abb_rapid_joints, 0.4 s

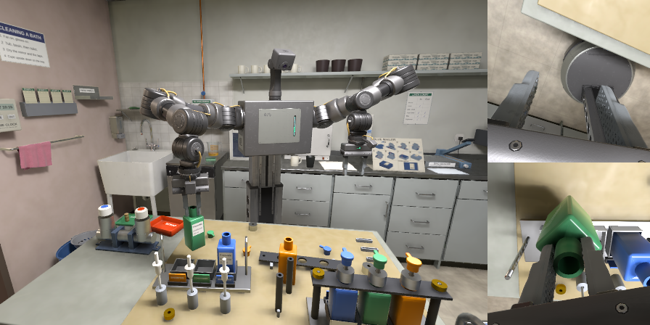R joints 110 51 -120 95 -75 12 -47, 522 -429 206, 0 1 -100, 1 100 1, 26. L joints 123 35 -119 135 -65 13 -4, 398 235 262, 0 0 -100, -18 -98 0, 60. Torso joints 833. Base. Camera 1252 -407 553, -95 19 -25, 20 98 0
T_ROB_R: MoveAbsJ [110.0,51.3,-119.6,95.2,-74.9,11.5,-47.4], vmax, fine, tool0;
T_ROB_R: g_MoveTo 26.2;
T_ROB_L: MoveAbsJ [123.1,34.6,-119.0,134.9,-64.9,12.8,-4.2], vmax, fine, tool0;
T_ROB_L: g_MoveTo 60.1;
Set_torso [833.3];
Set_base [0.0,0.0,0.0];

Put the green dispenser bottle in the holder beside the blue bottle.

T_ROB_R: MoveAbsJ [106.0,40.4,-120.3,77.7,-73.1,16.4,-13.2], vmax, fine, tool0;
T_ROB_R: g_MoveTo 18.4;
T_ROB_L: MoveAbsJ [123.1,34.4,-119.0,135.0,-64.8,12.8,-4.0], vmax, fine, tool0;
Set_base [-0.1,0.0,0.0];
